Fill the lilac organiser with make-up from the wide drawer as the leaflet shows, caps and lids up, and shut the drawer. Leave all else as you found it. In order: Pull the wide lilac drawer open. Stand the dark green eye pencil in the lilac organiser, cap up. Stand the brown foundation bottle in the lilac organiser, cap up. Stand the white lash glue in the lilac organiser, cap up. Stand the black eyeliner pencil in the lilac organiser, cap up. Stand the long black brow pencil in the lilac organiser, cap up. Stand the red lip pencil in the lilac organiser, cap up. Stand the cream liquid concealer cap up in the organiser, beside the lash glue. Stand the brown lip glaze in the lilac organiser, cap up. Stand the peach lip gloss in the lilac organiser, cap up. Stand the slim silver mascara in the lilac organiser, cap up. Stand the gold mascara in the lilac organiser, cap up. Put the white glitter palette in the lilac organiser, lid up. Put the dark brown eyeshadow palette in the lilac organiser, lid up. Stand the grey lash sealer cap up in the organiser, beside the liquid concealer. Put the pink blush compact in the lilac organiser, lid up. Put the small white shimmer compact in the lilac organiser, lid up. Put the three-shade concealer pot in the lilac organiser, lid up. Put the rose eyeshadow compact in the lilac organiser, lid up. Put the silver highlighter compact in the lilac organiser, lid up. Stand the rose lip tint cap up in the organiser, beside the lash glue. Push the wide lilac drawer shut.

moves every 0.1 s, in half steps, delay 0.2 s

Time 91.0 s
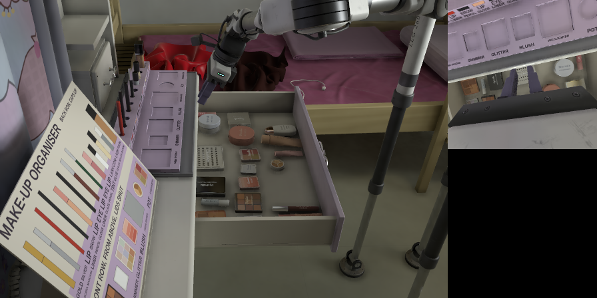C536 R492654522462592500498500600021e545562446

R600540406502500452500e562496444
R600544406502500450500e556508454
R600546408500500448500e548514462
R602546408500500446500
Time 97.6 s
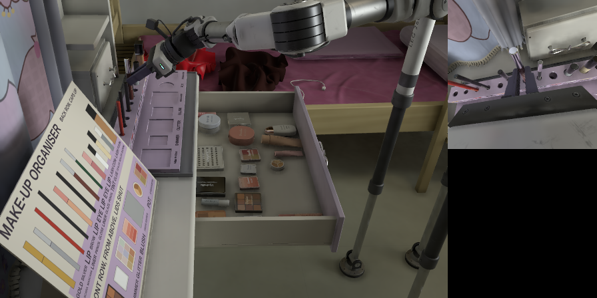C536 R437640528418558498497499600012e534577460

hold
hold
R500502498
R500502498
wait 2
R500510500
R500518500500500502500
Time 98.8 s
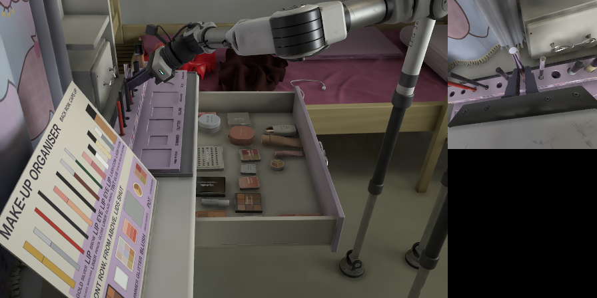C536 R437643528418557498497499600012e534580460

R500534502
R500530500
R500518500
hold
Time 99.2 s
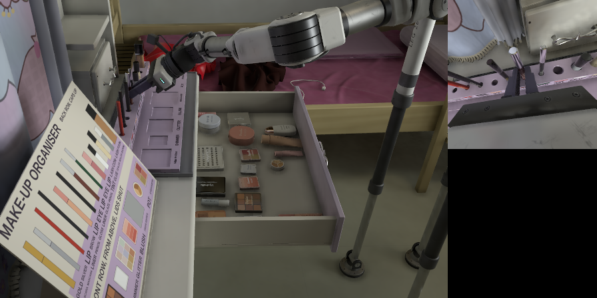C536 R437650528418557498497499600012e534584461

hold
R502508498500500498510
R502508498500500498506
hold
hold
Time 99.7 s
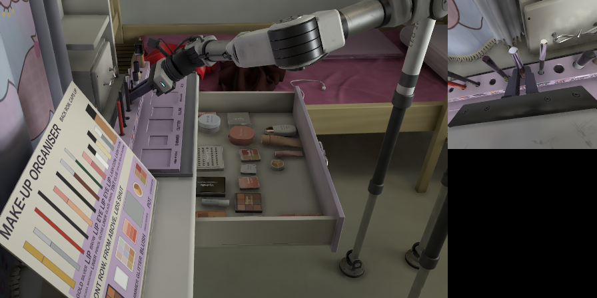C536 R437651528417556498497499600012e534585461

hold
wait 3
R500504500
hold
hold
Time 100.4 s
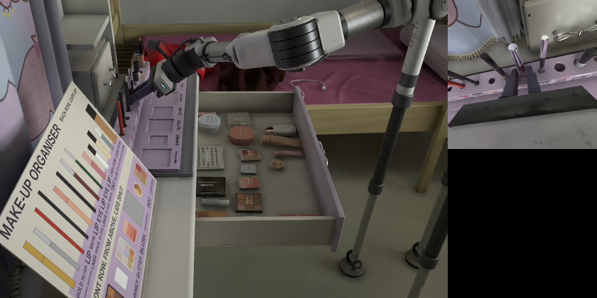C536 R437652528418557498497499600018e534585461

hold
hold
hold
R512490500
R532472500
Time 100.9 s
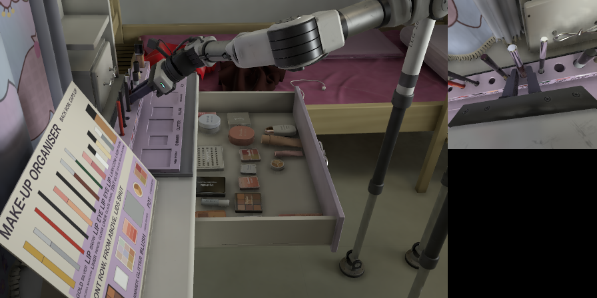C536 R437652528418557498497499600018e534585462

R554464492500500496500
R576472478500500488500
R592490456500500476500e542464436
R608512434502500466500e554458428
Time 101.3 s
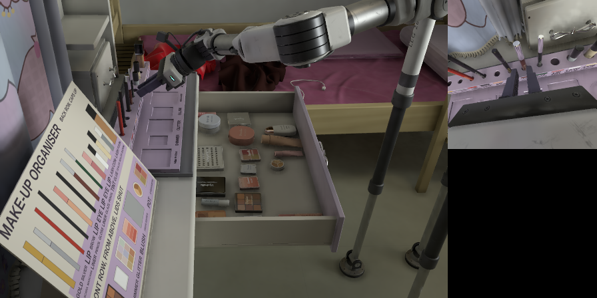C536 R451645525421562498497500600018e538579454

R616526420502498458500e560454428
R620528416502498456500
R622530418502498454500
R622534416502498452500
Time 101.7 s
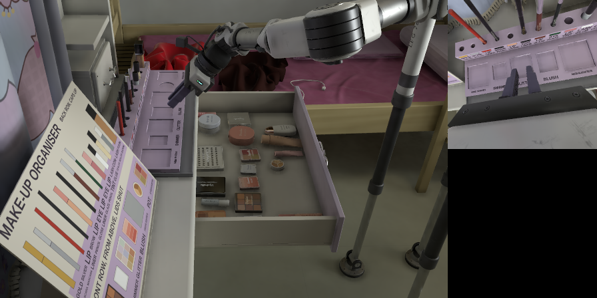C536 R473649510440580498496500600018e551569439

R622536418502500450500
R622540418502500448500e562466464
R620542422504498446500e554480470
R620548424504498442500e542494478
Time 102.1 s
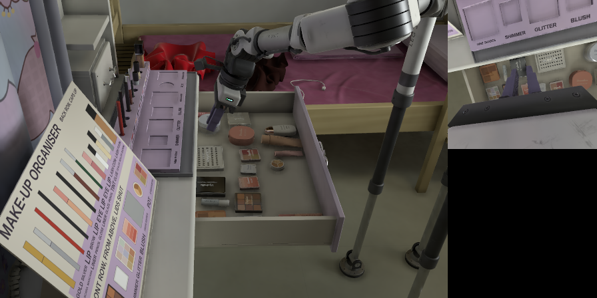C536 R500657492471596499496500600018e565560430

R618552426502498438500e526508484
R618556426502500434500e516526488
R616554428504500434500
R616552428504498434500
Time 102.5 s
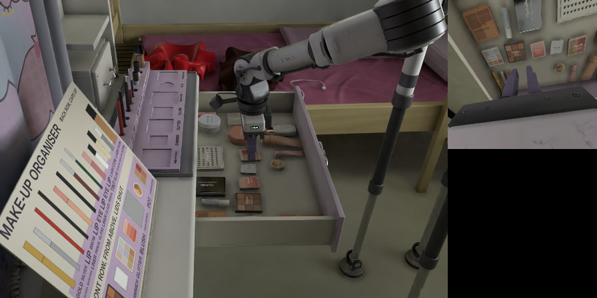C536 R525668476516599501495500600018e572561425

R604554436502498442500
R580564454502500458500
R554568472500500474500e512582496
R530564488500500488500e528594494
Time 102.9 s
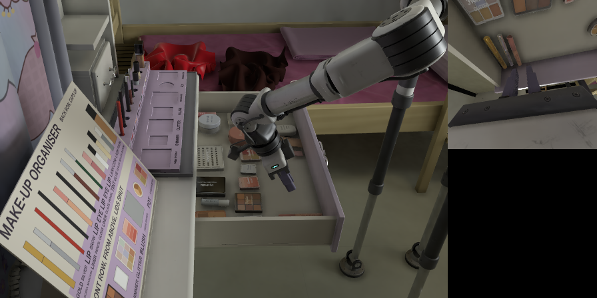C536 R546680463553585504494500600018e573572424

R514548498e522568498
R504524500e510530500
R500506500
hold
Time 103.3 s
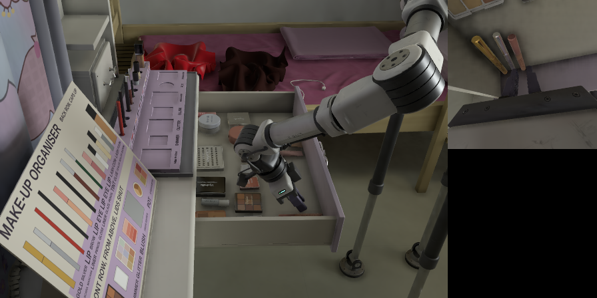C536 R550690462557582504494500600018e577586424

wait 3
R500498500
R500498502
hold
hold
